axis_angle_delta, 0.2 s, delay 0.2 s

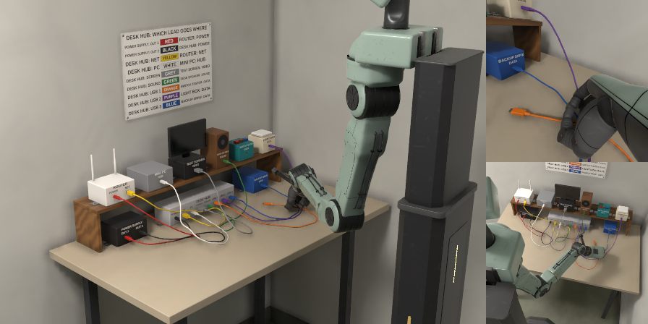R 581 -409 789, 43 -5 -90, 4 -100 7, 0, tips 24 47 128, 26 62 131, 8 52 79, -14 49 71. Base. Camera -680 1600 1760, 56 -76 -32, -80 -59 0

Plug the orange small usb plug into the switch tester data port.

position: -4.5 1.5 -0.6; rotation: 0.17 0.11 -0.98 2.3; thumb: -0.1 0.8 -0.4; index: 0.1 -0.9 -0.6; middle: 0.0 0.2 -0.3; ring: 0.0 0.2 -0.3
base: 0.0 0.0 0.0
